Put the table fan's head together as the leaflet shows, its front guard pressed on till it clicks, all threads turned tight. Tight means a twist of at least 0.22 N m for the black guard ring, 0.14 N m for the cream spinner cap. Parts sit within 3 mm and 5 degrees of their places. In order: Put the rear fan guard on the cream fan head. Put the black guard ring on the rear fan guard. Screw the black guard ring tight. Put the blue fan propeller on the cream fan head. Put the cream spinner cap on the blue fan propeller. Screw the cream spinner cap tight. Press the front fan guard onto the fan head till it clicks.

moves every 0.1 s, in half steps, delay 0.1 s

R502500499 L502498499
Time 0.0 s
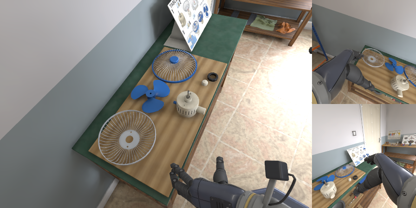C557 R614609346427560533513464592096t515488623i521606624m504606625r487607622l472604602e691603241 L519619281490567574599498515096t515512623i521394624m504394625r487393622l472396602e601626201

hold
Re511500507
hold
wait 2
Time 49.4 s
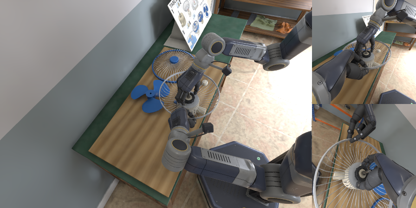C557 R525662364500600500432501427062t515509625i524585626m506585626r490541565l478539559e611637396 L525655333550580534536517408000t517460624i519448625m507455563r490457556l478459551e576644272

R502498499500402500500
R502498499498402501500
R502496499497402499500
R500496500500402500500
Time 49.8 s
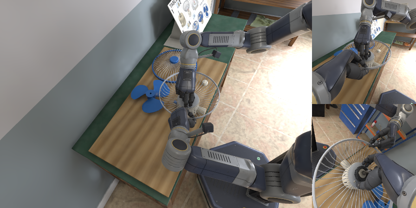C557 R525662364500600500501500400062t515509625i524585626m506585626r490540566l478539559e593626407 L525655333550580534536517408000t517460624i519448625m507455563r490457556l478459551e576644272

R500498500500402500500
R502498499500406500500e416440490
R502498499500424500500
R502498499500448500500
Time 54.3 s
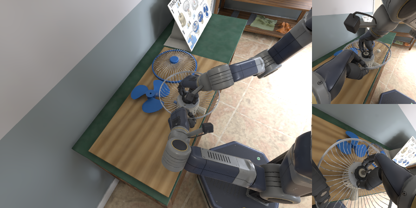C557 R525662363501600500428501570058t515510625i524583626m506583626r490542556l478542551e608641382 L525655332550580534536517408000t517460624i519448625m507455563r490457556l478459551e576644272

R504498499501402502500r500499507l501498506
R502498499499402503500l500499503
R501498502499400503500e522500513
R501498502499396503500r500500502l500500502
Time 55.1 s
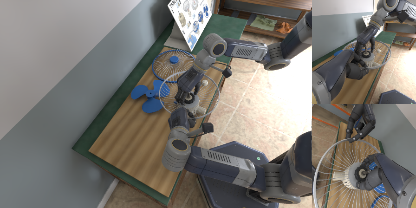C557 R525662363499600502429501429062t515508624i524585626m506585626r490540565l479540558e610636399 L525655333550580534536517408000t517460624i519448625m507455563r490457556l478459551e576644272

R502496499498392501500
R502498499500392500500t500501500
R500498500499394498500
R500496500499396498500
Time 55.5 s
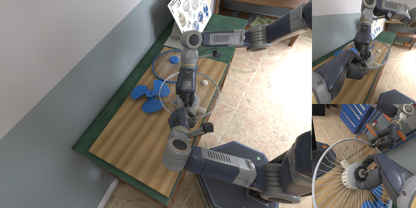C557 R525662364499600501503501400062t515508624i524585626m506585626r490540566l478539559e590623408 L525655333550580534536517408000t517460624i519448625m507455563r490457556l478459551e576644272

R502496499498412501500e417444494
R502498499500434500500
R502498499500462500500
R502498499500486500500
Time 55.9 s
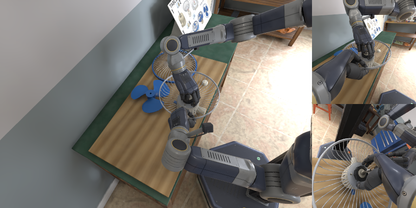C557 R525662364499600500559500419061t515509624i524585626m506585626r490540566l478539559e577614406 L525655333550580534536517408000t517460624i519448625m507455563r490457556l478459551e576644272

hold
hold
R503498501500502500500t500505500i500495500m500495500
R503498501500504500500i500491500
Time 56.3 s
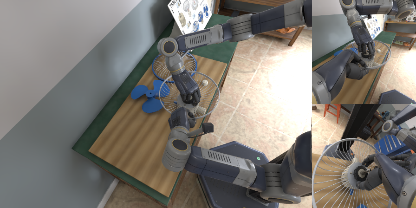C557 R525662364499600499561500421060t515510624i524584626m506584626r490540566l478539559e577613406 L525655333550580534536517408000t517460624i519448625m507455563r489457556l478459551e576644272

R504498501500506500500i500496500m500495500
R504498501502506499500t500504500i500495500m500495500
R502500499502512499500t500501500i500499500m500499500
R502500499500524500500t501507499i499496499m500497499r500500499l501500499
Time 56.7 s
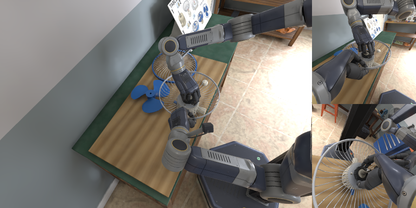C557 R525662364500600500556500417052t515512625i524578626m506579626r490540566l478539559e578614407 L525655333550580534536517408000t517460624i519448625m507455563r489457556l478459551e576644272

R502500499500546500500t502513499i499494499m500495499r500500497l501500497
R502500499500568500500t502516498i499492499m500493498
R503500501500586500500r500500497e577546508
R504500501500598500500t502516498i499490499m500491498r500500497l500500498
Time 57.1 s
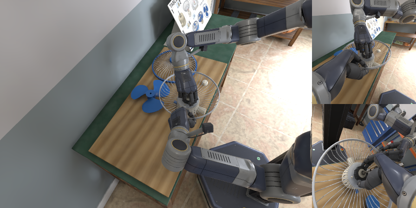C557 R525662364500600500510500401049t514515624i524578625m506579625r491540563l479540557e591622409 L525655333550580534536517408000t517460624i519448625m507455563r490457556l478459551e576644272

R504500499500602500500l500500498
R502500499500604500500r500500497l500500498
R502502499502604499500r499500497l500501498
R504502499502604499500
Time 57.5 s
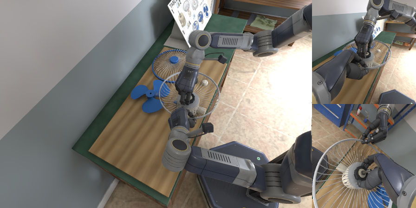C557 R525662364500600500436500423049t514515624i524578626m506579625r490540560l479540554e610635400 L525655333550580534536517408000t517460624i519448625m507455563r490457556l478459551e576644272

R504502499500604500500t503516498r500501497l500501498
R504502499502602499500
R504502499502600499500
R504502499502600499500t504516498r500501499l500501499e503510463
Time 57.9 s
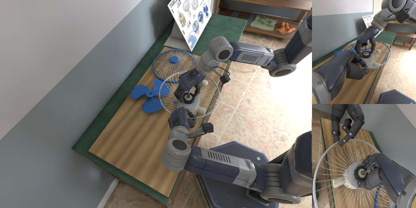C557 R525662364500600499400500491049t514515624i524578626m506579625r491541557l478541552e620643380 L525655333550580534536517408000t517460624i519448625m507455563r489457556l478459551e576644272

R504502499501600497500
R504502499501598497500
R504502499504600499500r499501499l500500499
R504502499504602499500
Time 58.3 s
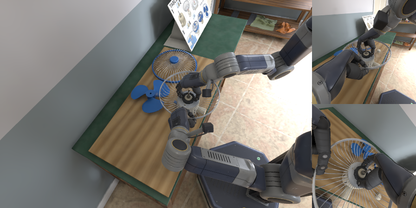C557 R525662364500600499422501562049t516515624i524578626m506578625r490542557l478542551e609642382 L525655333550580534536517408000t517460624i519448625m507455563r490457556l478459551e576644273

R501500497502584499500
R501500497502562499500t500516497m500492498r500501499
R503500497500534500500
R503500497499512498500
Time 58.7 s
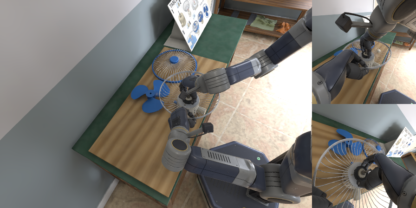C557 R525662364499600500460500592049t515515624i524578626m506578625r490543556l478542551e596638381 L525655333550580534536517408000t517460624i519448625m507455563r490457556l478459551e576644272

hold
hold
R504502499500496500500t501509499i499494499m500495499
R503502497500494500500t500502500i500499500m500499500
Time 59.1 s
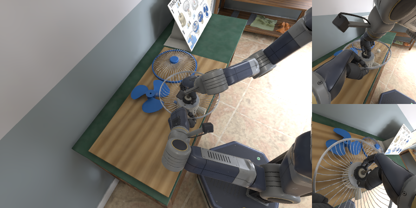C557 R525662364500600500460500592049t515515624i524578626m506579625r490543556l478542551e596638381 L525655333550580534536517408000t517460624i519448625m507455563r490457556l478459551e576644272

R503504497502488499500t500499500i500501500m500501500e505500509
R501504497502480499500t500498500i500502500m500502500
R502504499499460498500t500496500i500503500m500503500
R502502499499438498500t500495500i500505500m500505500r500499501l500499501
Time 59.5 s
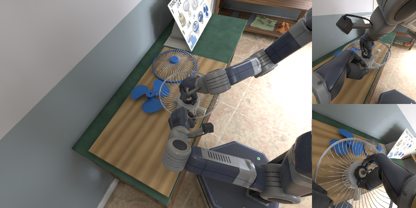C557 R525663364501600500445500583054t515512624i524581626m506581625r490543556l478542551e600639383 L525655332550580534536517408000t517460624i519448625m507455563r490457556l478459551e576644272

R502500499500424500500r500499502
R504500499498418501500m500502500r500498506l500499504
R504498499499414503500r500499505l501499504e573514480
R502496499499412503500r500497505l501499506
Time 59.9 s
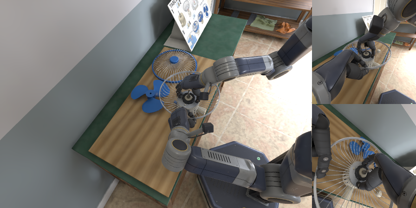C557 R525663363501600500407501536062t515508624i524585626m506585625r490541560l478540554e616643381 L525655333550580534536517408000t517460624i519448625m507455563r489457556l478459551e576645272

R500498500501414502500r500498503
R500500500501418502500r500499503l501499504
R503498501501432502500l500500502
R503498503498452501500
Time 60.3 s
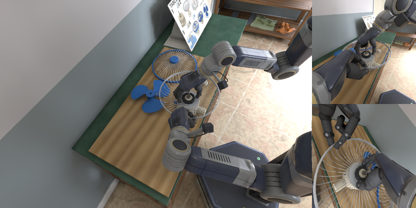C557 R525663364500600501403500477062t515508624i524585626m506585625r490539564l479539559e619643383 L525655333550580534536517408000t517460624i519448625m507455563r489457556l478459551e576645273

R503500501498476501500r500501501l500500501
Rr500501501
Rr500501501 Lt503486495i500514494
Rr500500501
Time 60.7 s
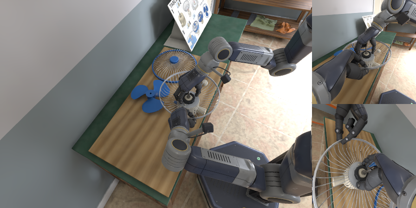C557 R525663364500600500406500467062t515508624i524585626m506585625r490540565l478539560e619642385 L525655333550580534536517408000t516460624i517447625m507455563r490457556l478459551e576645272

Rt500505500i499496500m500496500
R504498499t500506500i499490500m500495500
R504498499502504499500i500495500m500495500
Rt500505500i500495500m500495500
R504498499499506498500t500499500i500500499m500495500
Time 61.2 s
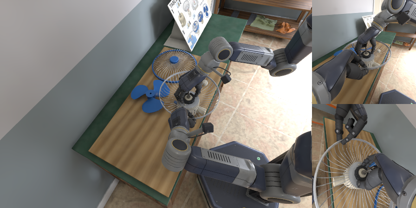C557 R525663364500600501405500469052t515513624i524580626m506580625r490540566l478539560e619642385 L525655333550580534536517408000t516460624i516447625m507455563r489457556l478459551e576645272

R504498499499512498500t500503500i500497500m500498500
R502500499500522500500t501510499i499494499m500496499r500501498l500500498
R503500501500546500500t501516498i499492499m500493498r500500497l501500497
R503500501500568500500t501516498i499492499
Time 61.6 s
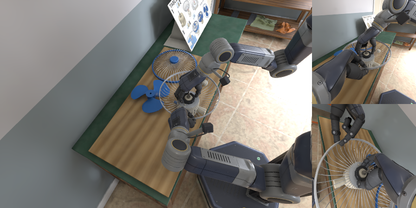C557 R525663363501600500402501482050t515514624i524578625m506580626r490540565l478539559e620643381 L525655333550580534536517408000t516460624i516447625m507455563r490457556l478459551e576645272

R503500501502576499500t501516498i499491499m500491498r500500497l501501497
R503500501502578499500i499490499r500500497e471494513
R503500501500580500500m500490498l501500498
R503500501500580500500r500500497l500500498
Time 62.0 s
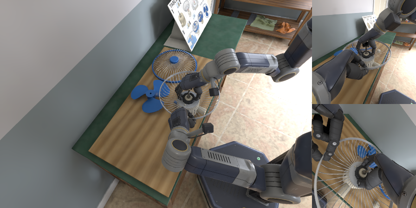C557 R525663363501600500408501539049t515515624i524579625m506580625r490540561l479540555e614642381 L525655332550580534536517408000t516460624i516447625m507455563r489457556l478459551e576644272

R503500501502578499500
R503498501502576499500t501515498r500501497l500500498
R504498501500562500500
R504498501500542500500r500501498l500501498 Lt503487495
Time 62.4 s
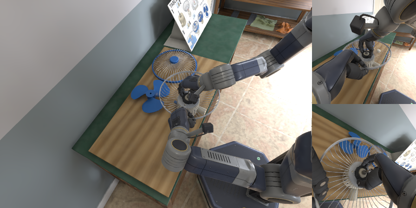C557 R525663364500600500445500583049t516515624i524578625m507579625r490541558l479540553e599639382 L525655332550580534536517408000t516460624i516447625m507455563r489457556l478459551e576644272

R504498501500522500500
hold
Rr499501499l500501499
hold
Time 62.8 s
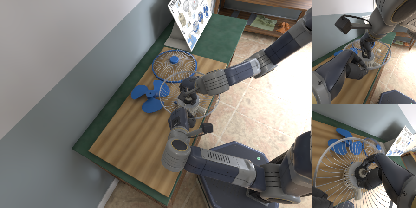C557 R525663364500600500457500591049t516515624i524578625m507579625r490542557l478541551e597638381 L525655333550580534536517408000t516460624i516447625m507455563r490457556l478459551e576644272

Rt500512498i499493499m499493498
R504498499500498500500t500504500i500498500m500498500r501500500
R504500499500494500500t500499500i500501500m500501500r501499501l500499501
R504500501500488500500t500498500i500502500m500502500
R504498501500480500500t500497500i500503500m500503500e517504511
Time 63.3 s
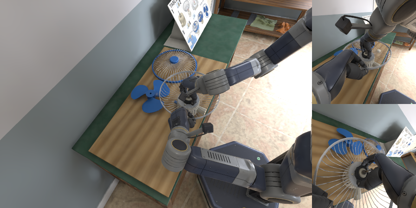C557 R525663364500600500454500589053t516513624i524580626m506581626r491541557l478541552e598639382 L525655332550580534536517408000t516460624i516447625m507455563r489457556l478459551e576644272

R502500499500460500500t500496500i500504500m500504500
R502500499498440501500t499496500i499505500m500504500r500499502l501499503
R502500499498426501500i499503500m500502500r499499506
R502498499500420500500
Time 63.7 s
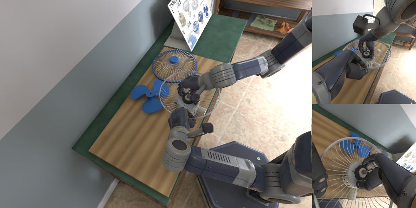C557 R525663364501600500422501562061t516509624i524585626m506585625r491540559l479540554e610642382 L525655332550580534536517408000t516460624i516447625m507455563r490457556l478459551e576644272

R504498499501418502500l500500502e565512480
R502498499499416503500r500500502
R500498500499416503500r500500502l500500502
R502498499501420502500r500500502
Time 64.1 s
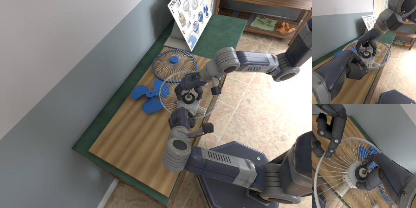C557 R525663363501600500400501503062t515509624i524585626m506585625r490540564l478540556e620643380 L525655333550580534536517408000t516460624i516447625m507455563r490457556l478459551e576644272

R503498501500436500500r500500502l500500502
R503500501500454500500
R503500501500476500500l500500502
hold
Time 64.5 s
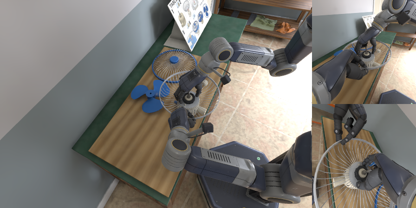C557 R525663364500600500405500468062t515509624i524585626m506585625r490540566l478540558e619642385 L525655333550580534536517408000t516460624i516447625m507455563r490457556l478459551e576644273

Rl501500501
R502500499500500500500
Rt500504500i500496500m500496500
R503500501500502500500t500505500i500490500m500495500
R503500501500504500500i500494500m500495500
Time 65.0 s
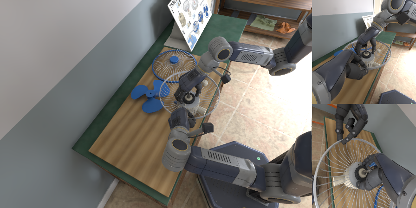C557 R525663364500600500405501468056t515511624i524581626m506582626r490540566l479540559e619642385 L525655333550580534536517408000t516460624i516447625m507455563r490457556l478459551e576644272

R502500499500504500500t500504500i500495500m500495500
R502500499501506502500t499504500i500501500m500495500
R502498499501512502500t500499500i500499500m500499500
R502498499500522500500t500505500i500497500m500497499 Lt502487495
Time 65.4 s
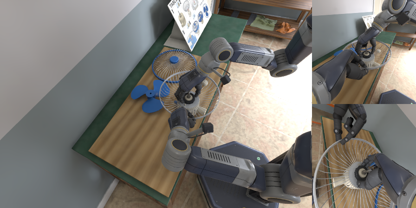C557 R525663364500600500404500473052t515513624i524580626m507580626r490540566l479540559e620642383 L525655333550580534536517408000t516460624i516447625m507455563r490457556l478459551e576644272

R502500499500546500500t501512499i499493499m500494498r500500497l500500498
R502500499500568500500t502517498i499492499m499492498
R502500499500576500500i499492499r500500497l501500497
R503500501500578500500t502516498i499491499m499491498r500500497e473496514
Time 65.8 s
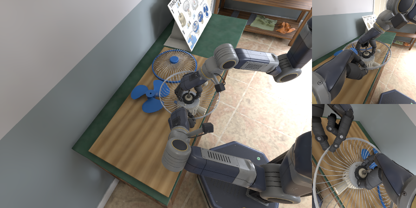C557 R525663364500600500402500518049t515515624i524578625m506579625r490540563l479540557e620644378 L525655332550580534536517408000t515460624i516447625m507455563r490457556l478459551e576644272

R503500501502578499500r500500497l501501498
R503500501502578499500i499490499r500500497l500500498
R503498501500580500500m500491498r500500497l500500498
R503498501500576500500
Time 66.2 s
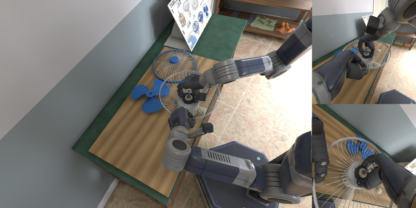C557 R525663364500600500429500571048t516515625i524578626m506579625r490540560l479540554e607641383 L525655332550580534536517408000t515460624i516447625m507455563r490457556l478459551e576644272

R502498499500562500500t500516497r500501497l500501498
R504498499500544500500
R504498501500522500500
Rr500501499l500501498
